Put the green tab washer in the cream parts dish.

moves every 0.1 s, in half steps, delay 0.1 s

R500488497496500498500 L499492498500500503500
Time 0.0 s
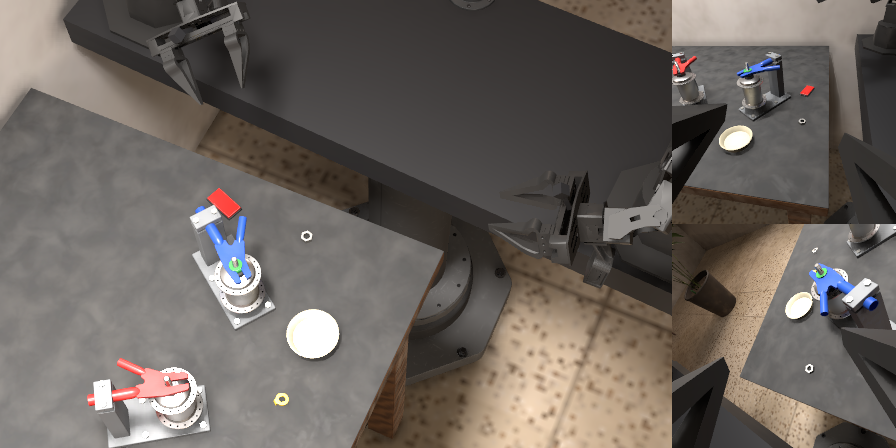C561 R446832485533552421408536485066 L541830434406526524532533589066

L486496495499498498500
L465504491498494494500
L436510489499492488500
L410512492499494486497
L391512496502496483500
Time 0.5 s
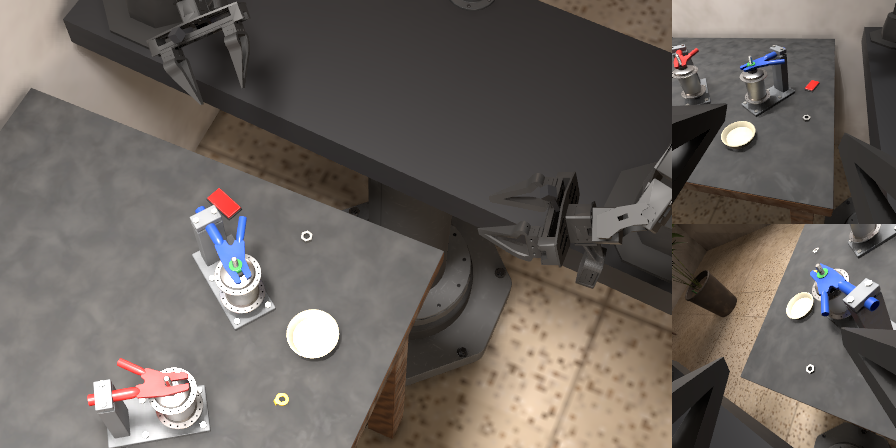C561 R447832485534552421408536485066 L534833433407531521531531590063

L378514499504500482500
L370516502505500481500
L368516504505500481500
L367516505505500481500
L365516506505500481497
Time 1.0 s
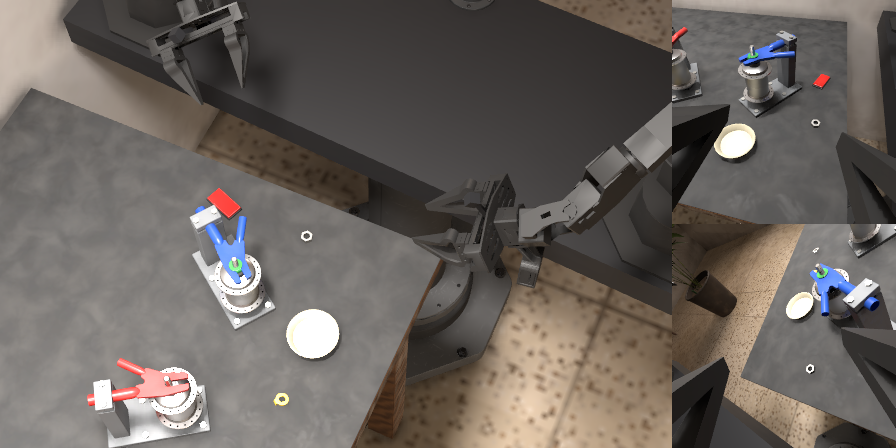C561 R447832485533552421408536485066 L513837433412542522534522591063

L365516509505502481500
L365518512504502479500
L367520512506504478500
L370524512504506476497
L371530510504506476500
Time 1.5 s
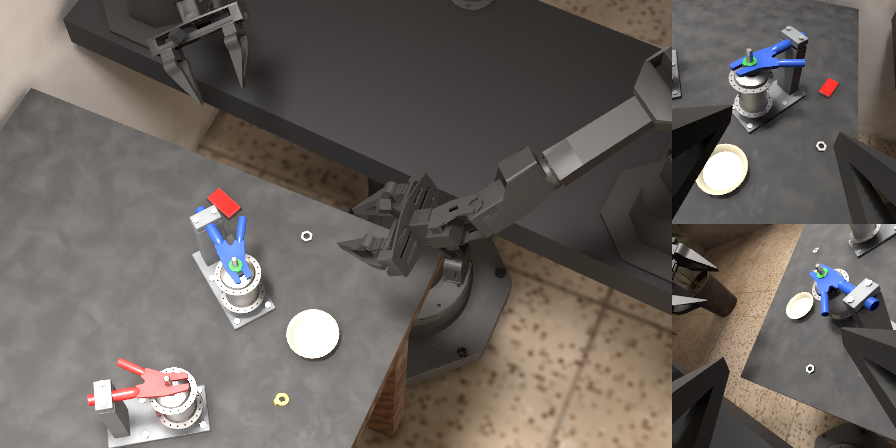C561 R447832485533552421408536485066 L488842435420554525537510592057

L371534507503506478500
L376534503501504479500
L382532498498502481500
L397524494496500485500
L413518492495500491500
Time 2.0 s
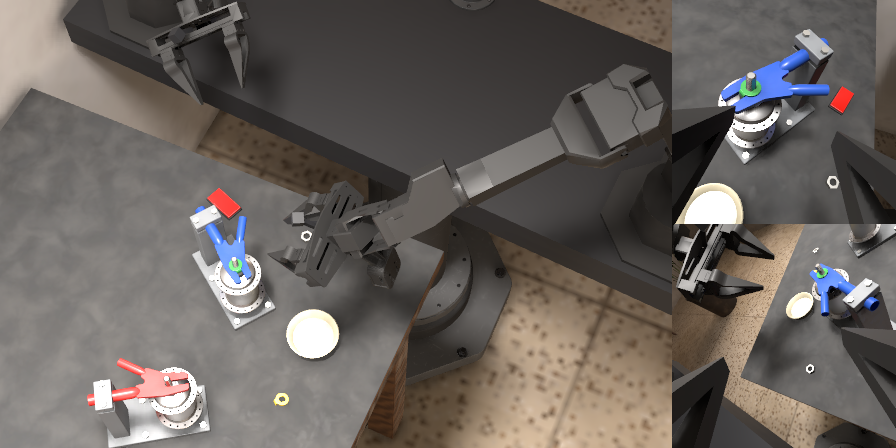C561 R446832485533552421408536485066 L463852435432567528539500592057

L433508492496500495500
L454500493496500498500
L469492496
hold
L488482501498500504500
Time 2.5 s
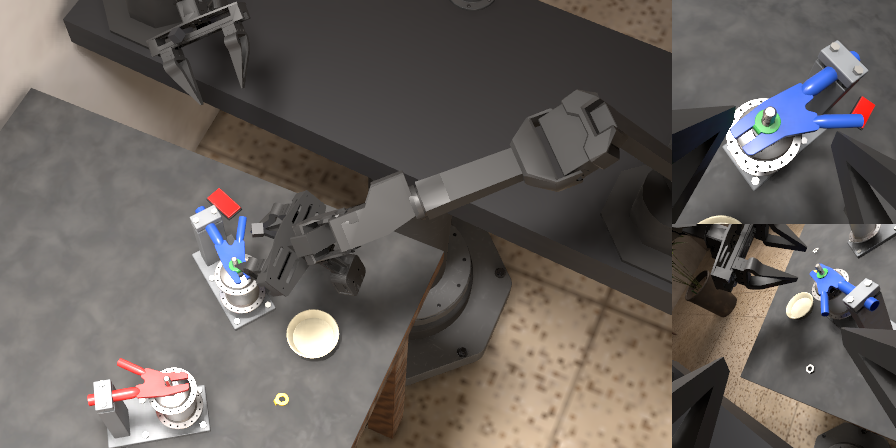C561 R446832485533552421408536485066 L455855433435571527538500592057

hold
L494478502499500506471
L486482501
L477488500501498507500
L467496500502498509500
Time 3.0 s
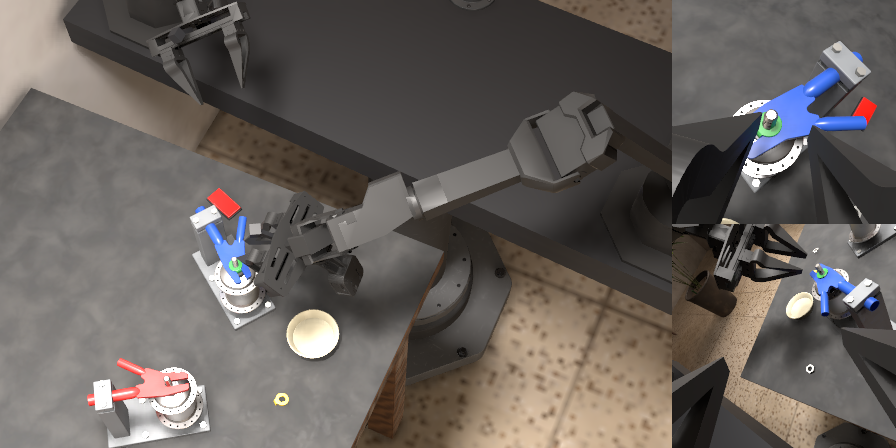C561 R446832485533552421408536485066 L454856433435571527538500592028

L462504500503498510500
L464504500
L472502499502500509500
L480494500
hold
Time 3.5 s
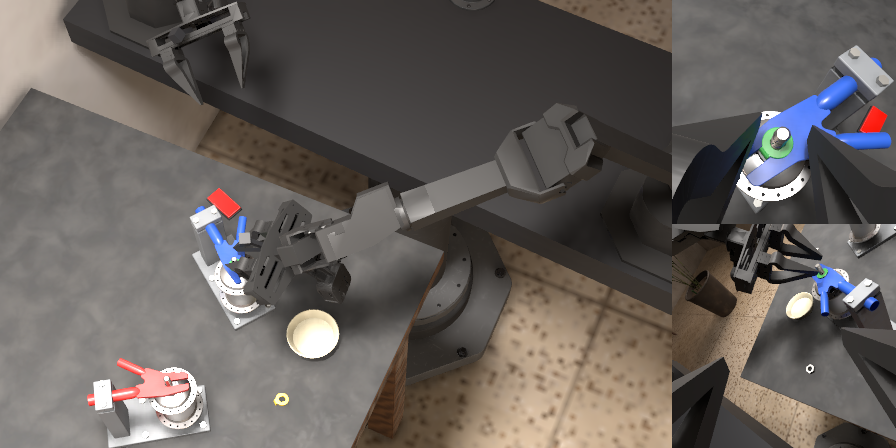C561 R446832485533552421408536485066 L450861433433569528537499593028

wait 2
L491476502
L496486498500500503500
L500498497500502500500
L500504497499502498500
L497504500
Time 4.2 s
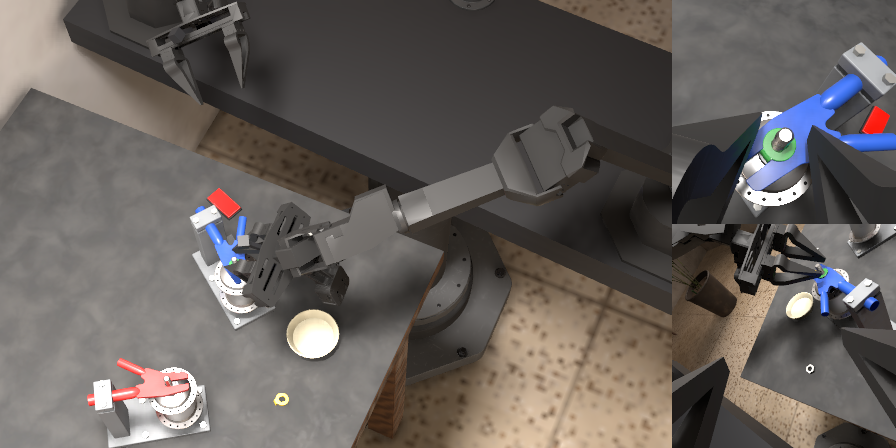C561 R446832485533552421408536485066 L449863433434569528538498593028

L494498499497500502500
hold
L493494501
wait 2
L496494501498500501472
hold
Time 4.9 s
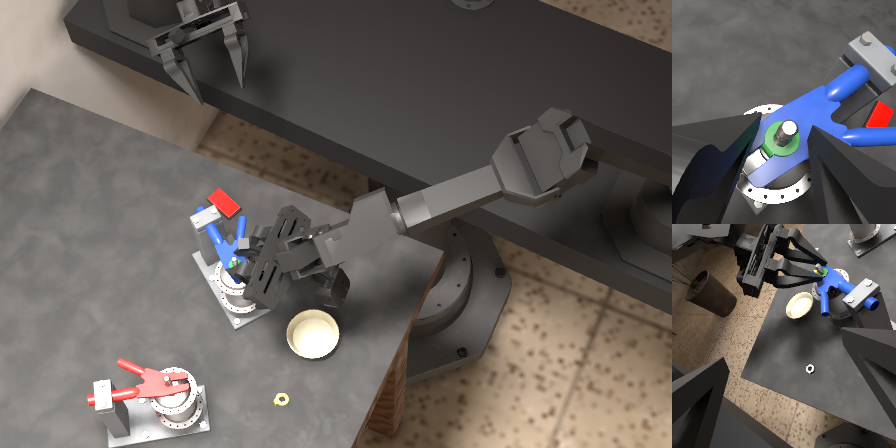C561 R446832485533552421408536485066 L449864433434570528538498593023

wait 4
L495464504499502506500
L495436506499502508500
L495416506
L498400507499502511500
L498390507
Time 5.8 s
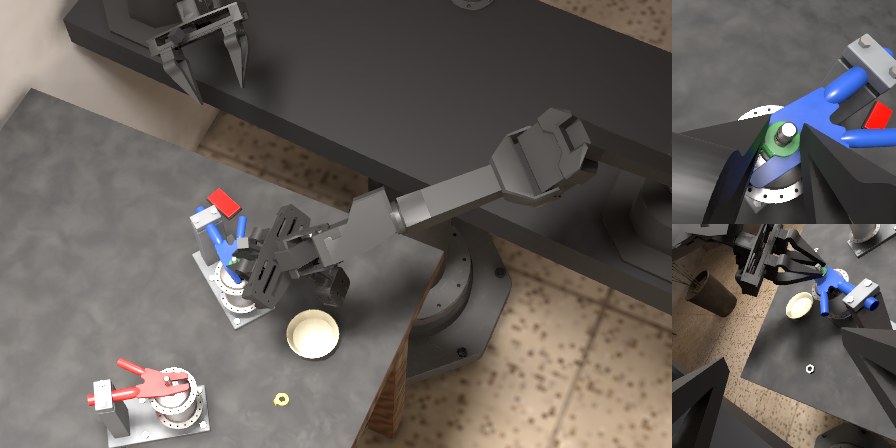C561 R446832485533552421408536485066 L450863433435570528537497593018

R500488497497500500500 L498382507
L497368502497500515500
L496362495496498518500
L511370479494494518500
R502488499 L529390459492490516500
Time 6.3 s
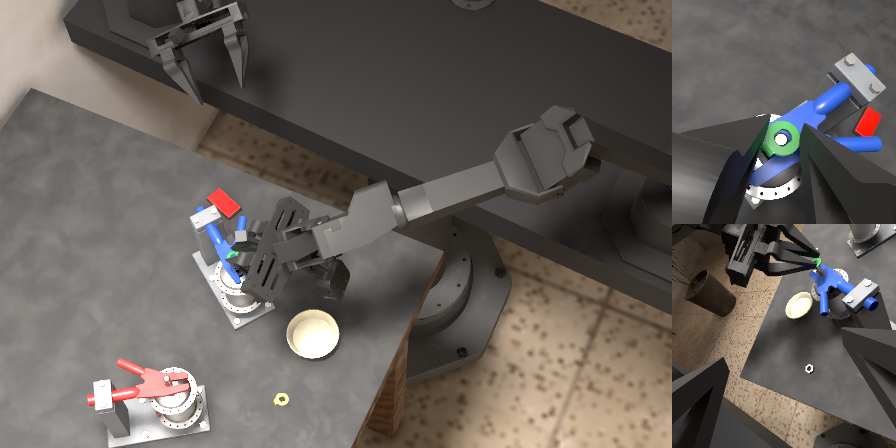C561 R446832485533552421408536485066 L450857433435570528537497593018

L554420445491486512500
L574448439492482509500
R502488499 L585478444492480506500
L590504450492480503500
L585530456494480499500
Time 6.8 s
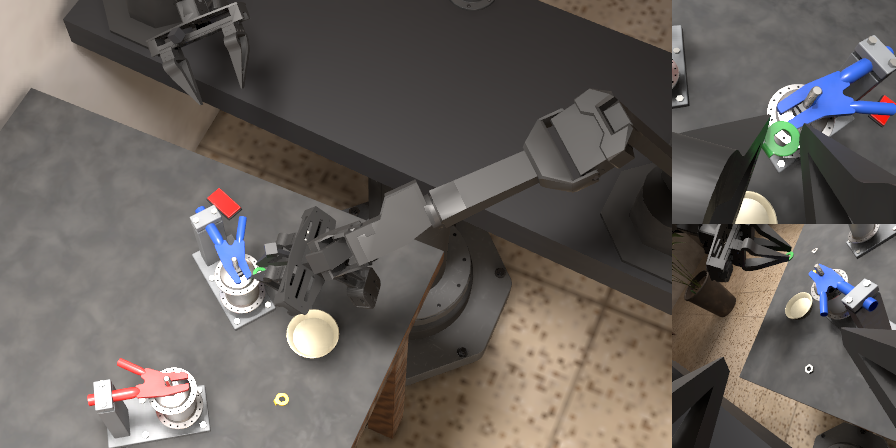C561 R446832485533552421408536485066 L461856424433571520528501596018

L576554461496480498500
L565582467498482494500
L553600474500484490500
L538592483500486490500
L525584493503488490500
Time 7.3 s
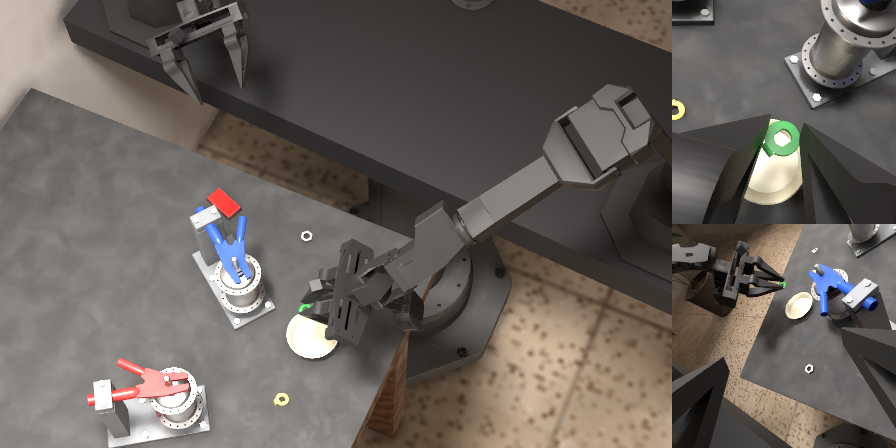C561 R446832485533552421408536485066 L476876418437577511517500599018

L516562501502492493500
L509536505502496496500
L502516506
L499504506
hold
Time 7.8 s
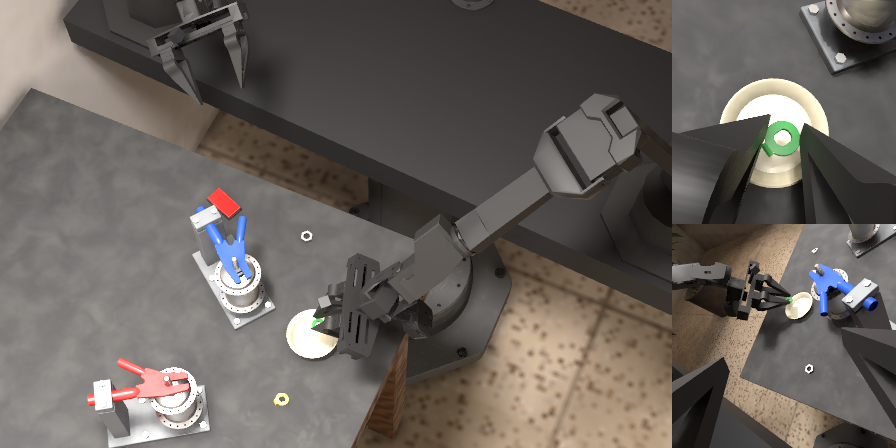C561 R446832485533552421408536485066 L478885418440579510514498599018

hold
L488502497498500504500
L477510493496500505500
L471522492
L469524493
L474520495
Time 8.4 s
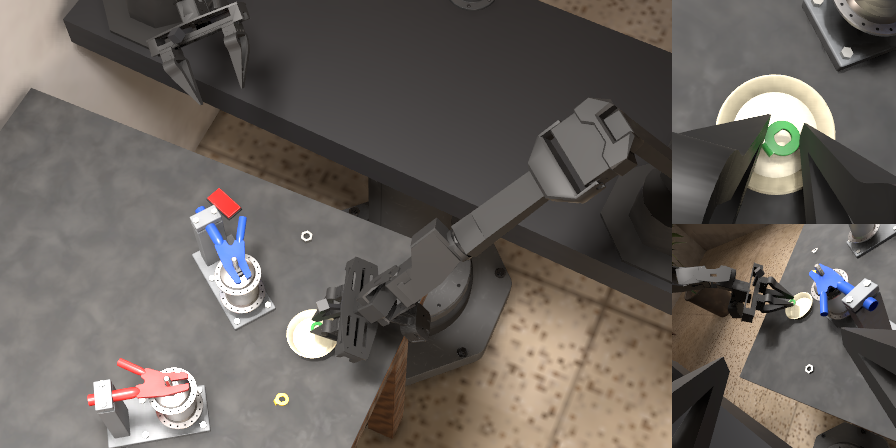C561 R446832485533552421408536485066 L477890418440579510514498599018

L479512496
hold
hold
hold
L488484497
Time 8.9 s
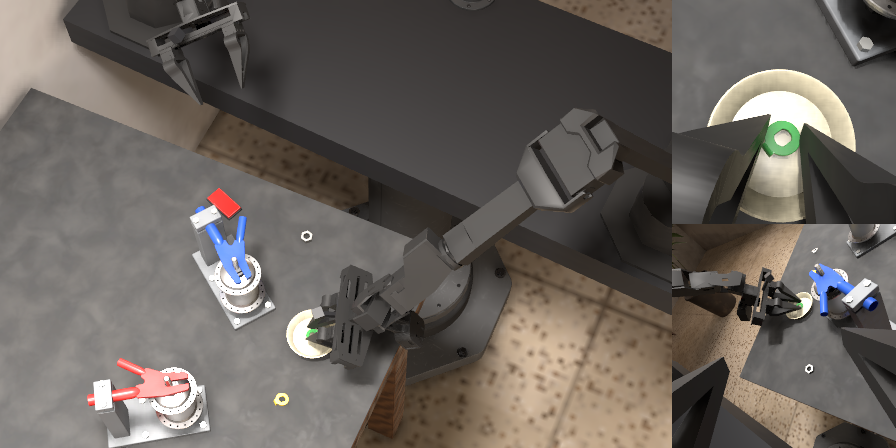C561 R446832485533552421408536485066 L475894417440579510514498599018

hold
L492474496
L492474496
hold
hold
L490474497499500506510
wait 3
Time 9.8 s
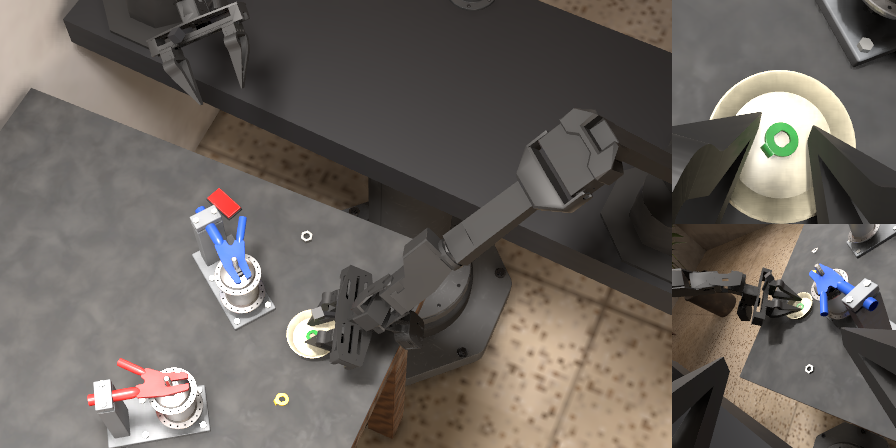C561 R446832485533552421408536485066 L475894417440579510514498599028

L492472496
L489442496498500507500
L488406497499502508500
L495374494499502511500
L503344488497500515518
L516330482495498519500
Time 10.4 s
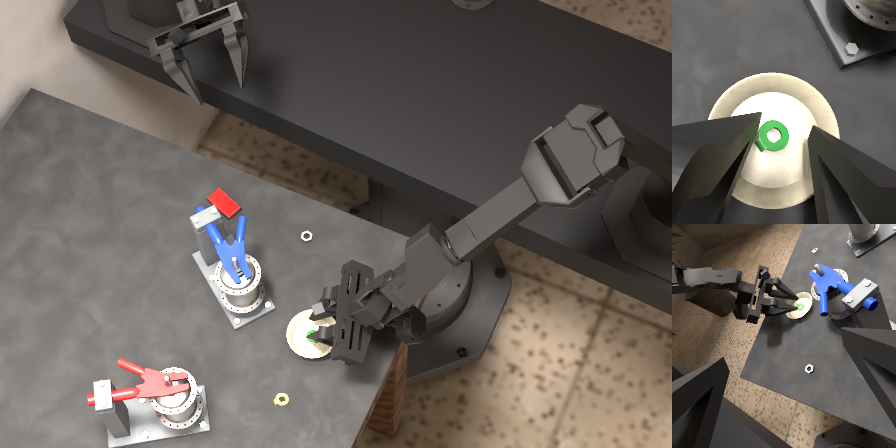C561 R446832485533552421408536485066 L476889418440579512515496599034

L532328483496498521520
L539340488496500524500
L537358492497500522500
L528390496498498520500
L516422498498498514500
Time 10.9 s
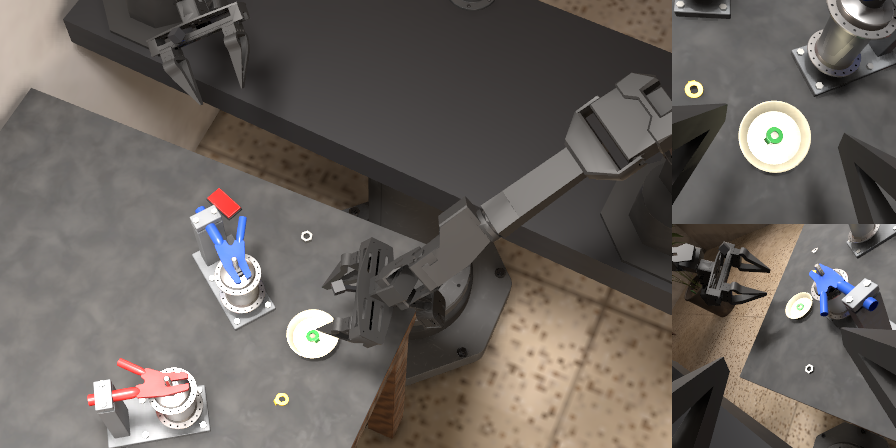C561 R446832485533552421408536485066 L483866416433573511514498599066

hold
hold
hold
hold
hold
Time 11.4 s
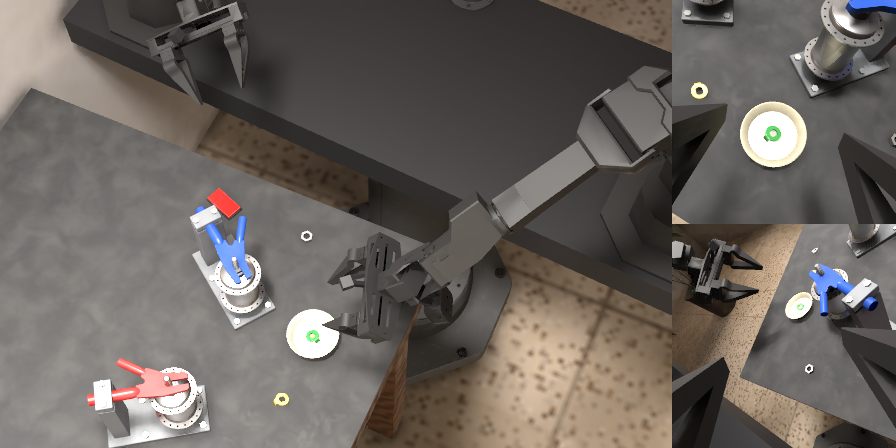C561 R446832485533552421408536485066 L484864416432573511514498599066

hold
hold
hold
hold
hold
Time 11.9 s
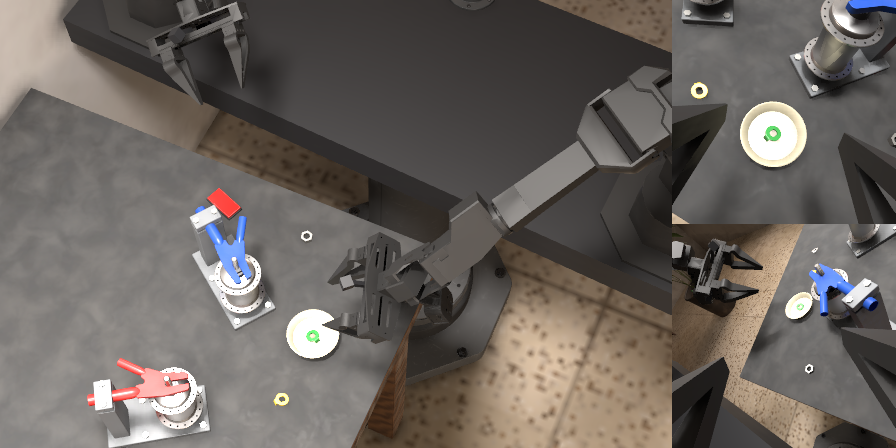C561 R446832485533552421408536485066 L484864416432573511514498599066

done
